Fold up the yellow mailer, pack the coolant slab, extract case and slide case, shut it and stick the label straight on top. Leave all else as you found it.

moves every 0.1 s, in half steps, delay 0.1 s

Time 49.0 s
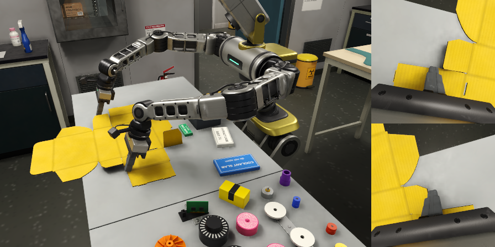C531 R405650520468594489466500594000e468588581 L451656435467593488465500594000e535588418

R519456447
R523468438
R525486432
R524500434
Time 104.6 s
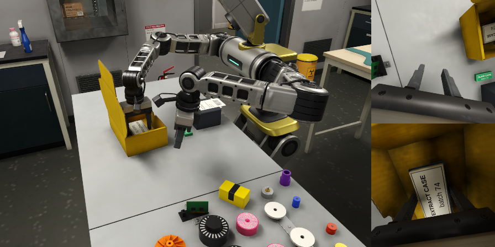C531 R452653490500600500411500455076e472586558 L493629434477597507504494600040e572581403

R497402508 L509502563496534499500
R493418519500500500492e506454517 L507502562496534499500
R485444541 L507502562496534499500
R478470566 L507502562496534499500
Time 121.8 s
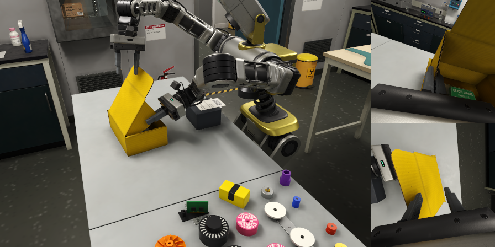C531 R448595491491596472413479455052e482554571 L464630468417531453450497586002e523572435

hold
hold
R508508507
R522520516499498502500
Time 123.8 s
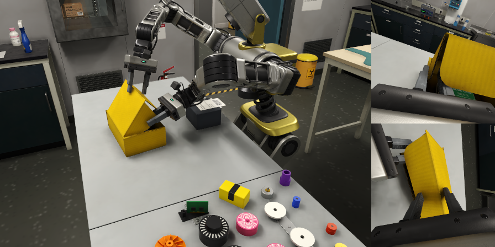C531 R453614495480592466417466456045e479557583 L464630468417532454450496586022e523572435

L509498505503500491500
L522498515508504479500
L531496520511506474500e523474485
L534496519513506471508
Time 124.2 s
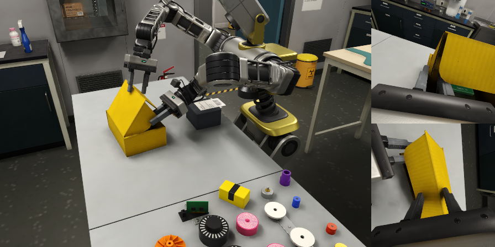C531 R453614495480592466417466456045e479557583 L468630470420542456451498587022e525571434

L533494510515504471500
L533494497518504475500
L533492484523502479500
R498506499500500500505 L535488474525502479530
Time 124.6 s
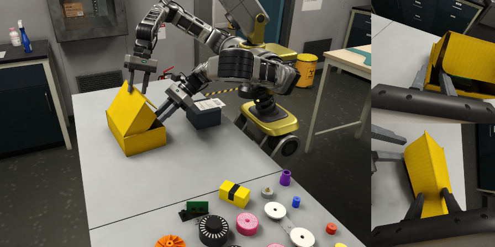C531 R453614495480592466417466457045e479556583 L476628470431564467454495588030e536566425

R507518505 L527494456525502479500
R521534512500500500507 L515502435525504477500e596520435
R527544514e502498511 L505506427526504475500
R527548514 L496504430523504477540
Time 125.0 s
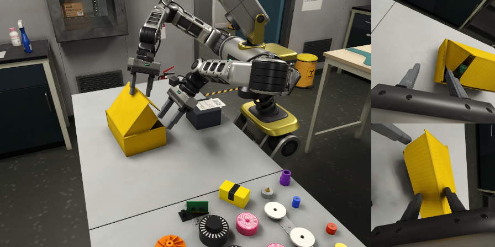C531 R457620497480592466417466457054e480556586 L480627457443580483454486588060e555570411

R517538511 L471506438519504477500
L445506448515504478500
L426506458512504479500
R498504499 L415506465511504481500
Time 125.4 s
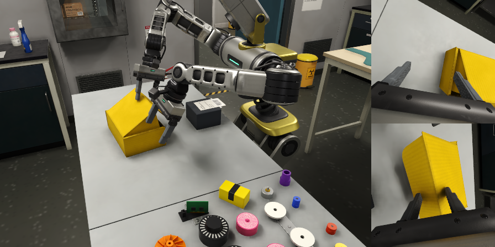C531 R460624498480592465417465457054e479557587 L472628447455589494454483587100e557573409

L412504472509504482500
L413506481506504483500
L419510507505504485500
L426514535502502488500
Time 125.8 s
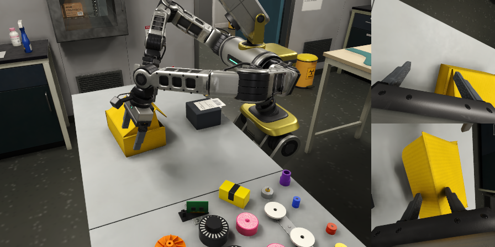C531 R460624498480592466417466457054e479557587 L451630443470595503454483587100e536576420

L432516558497500490500
L433518572496500492500
L439520574498502493500
L449524571498500493500
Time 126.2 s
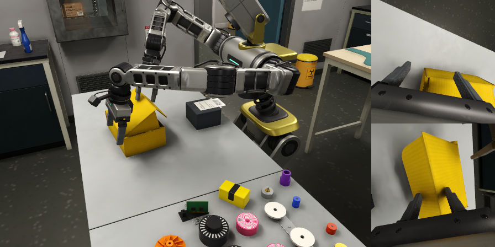C531 R460624498480592466417466457054e479557587 L436634457477597502454487588100e519580438

L473538563498500495500
L501552549499500497500
L511540528
L507518511500500500500
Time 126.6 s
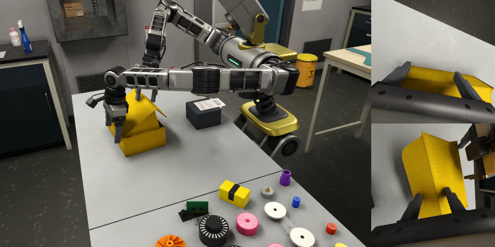C531 R460624498480592466417466456054e479557587 L434643468479598501454489588100e514584445

hold
hold
R486506493503500497503
R475512487505500491500
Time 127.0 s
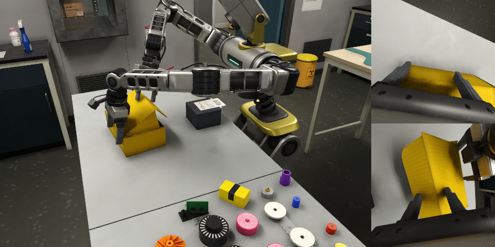C531 R460624498481592466417466456054e479557586 L434643468479598501454490588100e514584445

R472514483506500489500 L503502499
R474512484503500492500
R484516490499500504500
R495520496493500512503
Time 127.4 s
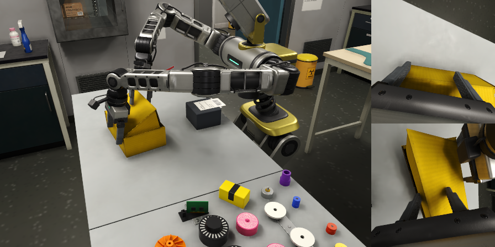C531 R455628495486594469415472455057e477561581 L434643468479598501454489588100e514584445

R502522501489500517500
R505520504489500517515
R514514507494500511500e511484510
R524506511499500504505 Le499492504
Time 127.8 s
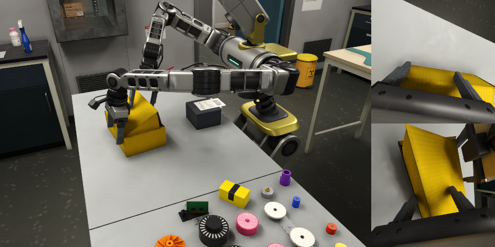C531 R456632496475590463419460457076e478559584 L435643468480598501454489588099e514584445

R529506515
R525512513501500498500
R517524511503500492500
R512534509506500489500
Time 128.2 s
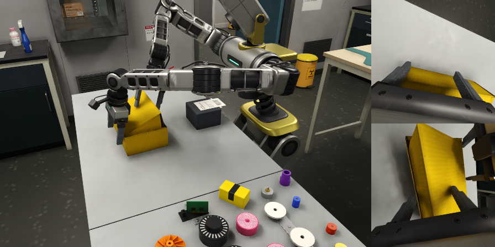C531 R462634499477590464418461457081e479558585 L435643468480598501454489588100e514583445

R508538507510500484500
R505536504512500479500
R504528501
R500518500504500495500
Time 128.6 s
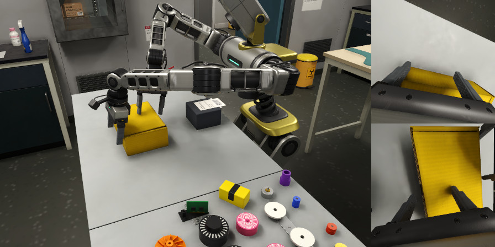C531 R463641499487594469415473455081e476562583 L435643468480598501454489588100e514583445

hold
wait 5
L498502499
hold
hold
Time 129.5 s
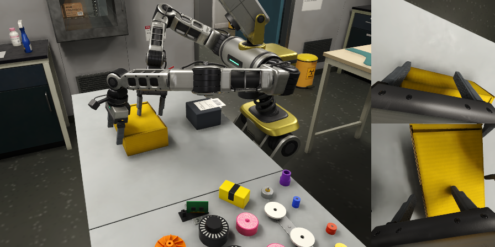C531 R463641499486594470415473455081e476562583 L435643468479598501454489588100e514583445

hold
R500484500 L493458491
R500458500 L487418484
R497440501 L498408487497504501500
R495442502498502499460 L515422495492512504460
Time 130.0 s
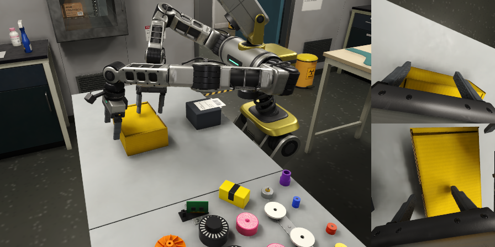C531 R463635500487595470415474455081e477560585 L433632466479598501454489588100e515577447

R482450502496502499460 L530444507485522507460
R470458502494502498460e503494514 L540466523479532511460
R459470506492504497460 L547482534474538514470
R450480507492504497462 L550488537471542515500
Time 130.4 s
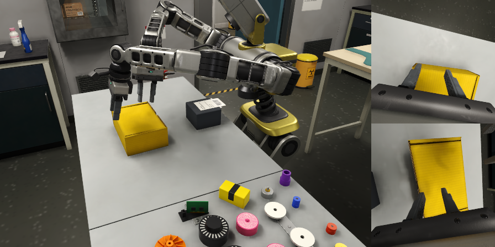C531 R458624500488594467414474457023e478559588 L440621469472596493473499596031e522567441

R446490508493504495500 L549490541471544515500
R444494507493504495500 L549490541473542516500
R444494507492504497500 L549490541473542516500
R444494507492504497500 L550490544471542515500
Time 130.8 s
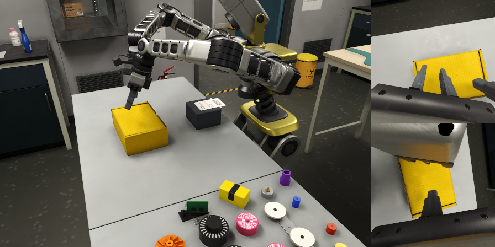C531 R446622502490592462411474461000e476564590 L451618478456588484504520598030e528560437

R444494507492504497500 L550490544467542514500
R442494508492504497500 L549490541464538510500
R442494507492504497500 L550490539461534509500
R444496507492504497500 L550490539457532508500
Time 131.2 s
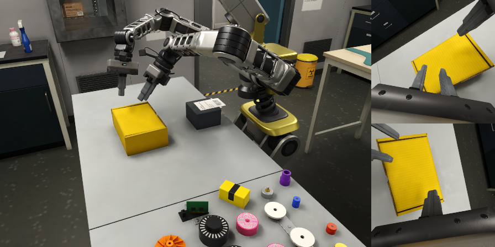C531 R435621504491590458410474465000e474568590 L461616486443579479527542587030e531555439

R444494507492504497500 L550490539457532508500e506458553
R444494507492504497500 L549490541457532508500
R444494507492502497500 L549490541457530508500
R444494507492502497500 L548488543457530508500
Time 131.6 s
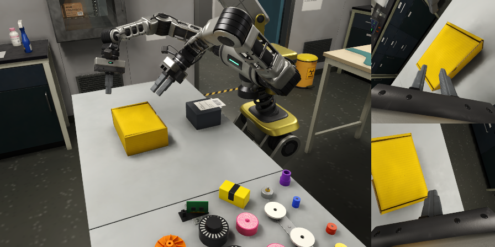C531 R421619506492588452408475469000e472574586 L474613496430565470543572555030e532544453

R444494507492504497500 L548488543457532508500
R449494507492504497500 L545490540459528506500
R468498505 L528494523475516504500
R489500502498502499500
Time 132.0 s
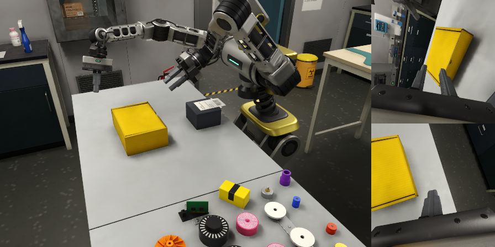C531 R409618508493585448407476473000e470578580 L484611505420550468546586519030e534539466

L500500500
L500500500500500500500
B499500500
B493500500
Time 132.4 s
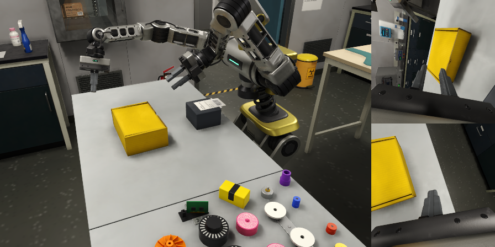C531 R409618507493585447407476473000e470578580 L484611505419550468546587518030e534539466

R500500500 B481500500
B468500500
L504498501500500500500 B457500500
B448500500
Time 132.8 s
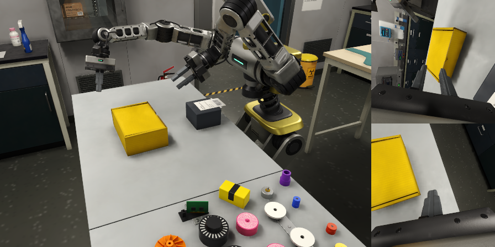C531 R418618511493585447407476473000e482578584 L494611508419550468546587518030e546539470

B442500500
B439500500
B440500500
B444500500
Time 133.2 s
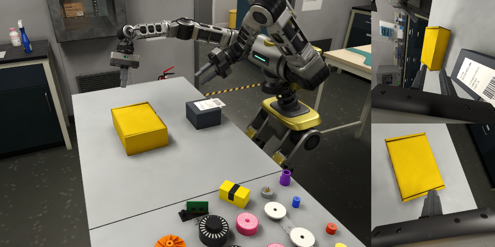C531 R443618520493585447407476473000e507578593 L518611517419550468547587518030e571539479

B450500499
B458500499
B469500500
B482500501
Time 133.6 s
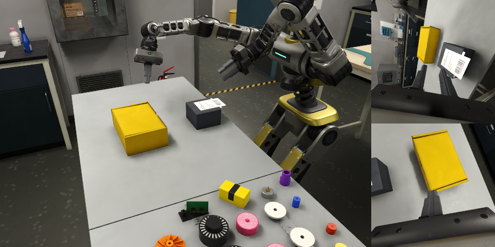C531 R463618528493585447407475474000e525578600 L538611525419550469546587518030e589539486

hold
hold
hold
hold
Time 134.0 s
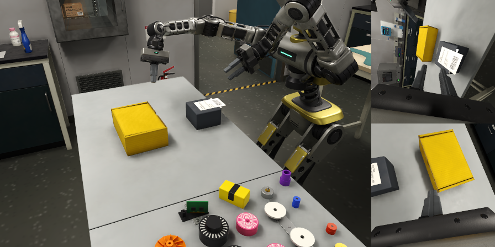C531 R465618528493585447407476474000e527578600 L540611525419550468547587518030e590539486

hold
hold
L503534499
L506568500
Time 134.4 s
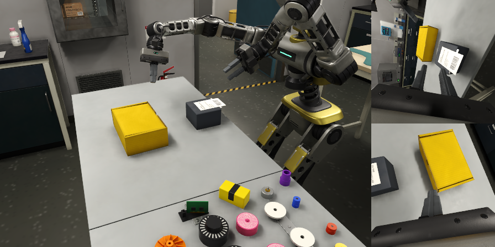C531 R465618528493585447407476473000e527578600 L540611526419550468547587518030e590539486

L504580499
L503580499
L499580497
L495572496
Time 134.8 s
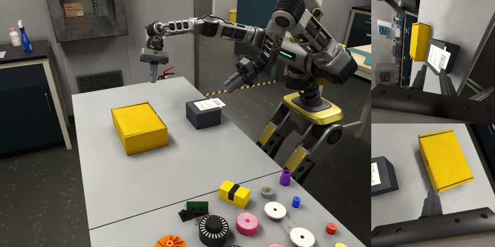C531 R465618528493585447407476473000e527578600 L542630525419550468547587518030e579549496

L497544497e475534510
L500514500
hold
hold
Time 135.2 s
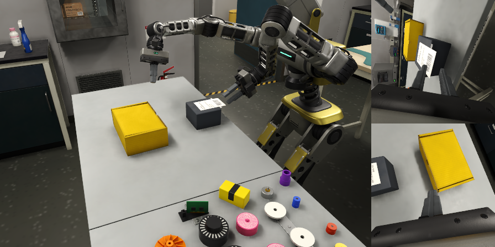C531 R465618528493585447407476473000e527578600 L541637525419550468546587518030e576554498

L485502495e490512479
L473506488e485524465
L467510486e488520468
L469508486500502500482e496510482
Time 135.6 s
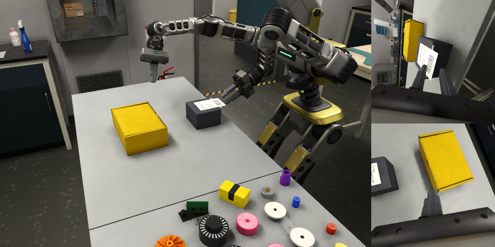C531 R465618528493585447407476473000e527578600 L538638524419550468547587518030e574556494

L479496492
L491486497500500500473
L496488499
L502500501
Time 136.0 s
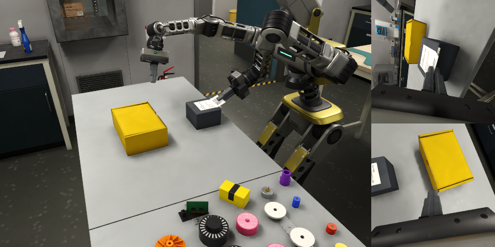C531 R465618528493585447407476473000e527578600 L533637522419549469546587518000e574556490

hold
hold
hold
L502480501
